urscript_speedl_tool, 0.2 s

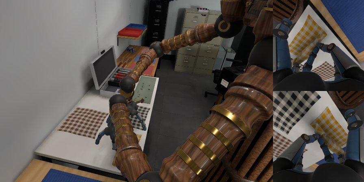R -23 713 748, 0 100 0, -21 0 -98, 0, tips 0 -10 180, 116 0 177, 0 9 180, -116 0 177. L -56 713 582, 0 100 0, -21 0 -98, 0, tips 0 9 180, 116 0 177, 0 -9 179, -115 0 177. Base. Camera 1640, 3 53 85, 100 -6 0

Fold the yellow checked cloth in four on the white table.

speedl(in_tool([0.061, -0.002, 0.038, 0.00, 0.00, 0.00]), a=5) # right
rq_move(254) # right
set_thumb([0.000, 0.000, 0.000]) # right
set_index([0.000, 0.000, 0.000]) # right
set_middle([0.000, 0.000, 0.000]) # right
set_ring([0.000, 0.000, 0.000]) # right
speedl(in_tool([0.064, 0.001, 0.039, 0.00, 0.00, 0.00]), a=5) # left
rq_move(255) # left
set_thumb([0.000, 0.000, 0.000]) # left
set_index([0.000, 0.000, 0.000]) # left
set_middle([0.000, 0.000, 0.000]) # left
set_ring([0.000, 0.000, 0.000]) # left
set_base([0.000, 0.000, 0.00])
